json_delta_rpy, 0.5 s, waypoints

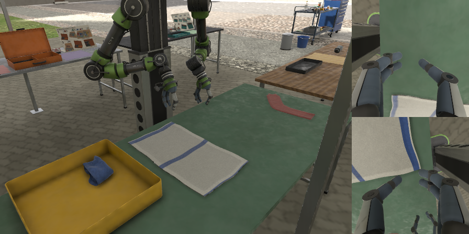R 224 -153 131, 0 0 -100, -99 16 0, 35, tips 0 -27 146, 12 25 147, -12 25 146. L 228 109 70, 0 0 -100, 99 12 0, 34, tips 0 26 146, 12 -25 147, -12 -25 147. Base. Camera 1133 -960 705, -65 60 -47, 69 72 -3

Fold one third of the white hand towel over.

{"right": {"position": {"x": -0.3, "y": -2.3, "z": -0.3}, "rotation": {"roll": 0.1, "pitch": 0.0, "yaw": 0.0}, "grip": 0.27, "thumb": {"thumb_x": 0.0, "thumb_y": 0.5, "thumb_z": 0.2}, "index": {"index_x": 0.0, "index_y": -0.4, "index_z": -0.7}, "middle": {"middle_x": 0.0, "middle_y": 0.3, "middle_z": 0.1}}, "left": {"position": {"x": -0.2, "y": -2.3, "z": 0.4}, "rotation": {"roll": 0.1, "pitch": 0.0, "yaw": 0.0}, "thumb": {"thumb_x": 0.0, "thumb_y": -0.1, "thumb_z": 0.0}, "index": {"index_x": 0.0, "index_y": -0.6, "index_z": 0.1}, "middle": {"middle_x": 0.0, "middle_y": -0.6, "middle_z": 0.0}}, "base": {"forward": -10.8, "left": -141.6, "turn_left": -0.2}}
